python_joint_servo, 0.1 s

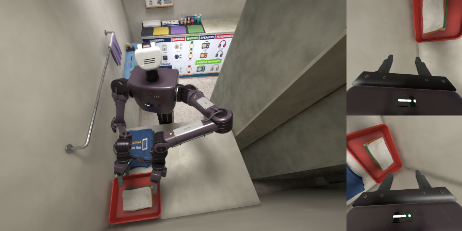R joints 35 9 -36 111 18 -100 -71, 591 -65 442, 67 0 -74, 74 0 67, 62. L joints 118 35 -112 110 -65 -21 72, 594 119 442, 67 0 -75, -75 1 -67, 62. Torso joints 906. Base. Camera 608 225 1212, -51 -10 -85, -16 99 -2
right.servo_j([0.608, 0.163, -0.629, 1.934, 0.312, -1.743, -1.234])
right.gripper.move(0.062)
left.servo_j([2.064, 0.607, -1.957, 1.917, -1.130, -0.358, 1.262])
left.gripper.move(0.062)
torso.move(0.906)
base.move(0.000, 0.000, 0.000)

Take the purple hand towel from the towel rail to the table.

right.servo_j([0.595, 0.168, -0.632, 1.933, 0.314, -1.729, -1.231])
left.servo_j([2.057, 0.604, -1.971, 1.918, -1.116, -0.370, 1.263])
torso.move(0.931)
